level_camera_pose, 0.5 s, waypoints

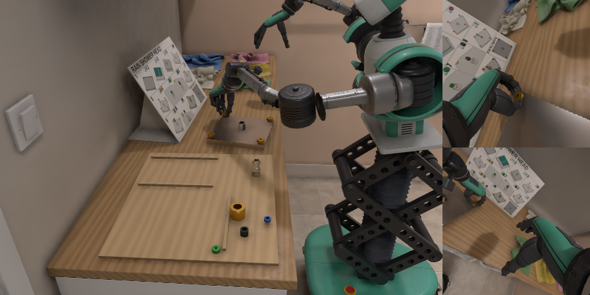R 190 386 1501, 0 100 0, -100 0 10, 96, tips 15 -12 123, 21 106 124, 4 106 125, -13 107 122, -28 104 102. L -1 586 1315, 0 100 -1, 54 -1 -84, 16, tips 16 -32 123, 24 -64 125, 6 -63 124, -9 -40 58, -21 -40 53. Base. Camera 625, -1 49 87, 100 3 0
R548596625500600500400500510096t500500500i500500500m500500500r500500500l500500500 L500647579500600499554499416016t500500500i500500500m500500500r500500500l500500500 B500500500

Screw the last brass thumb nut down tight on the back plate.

L499646579500600500517500402020t500502500i500497500m500498500l500500501
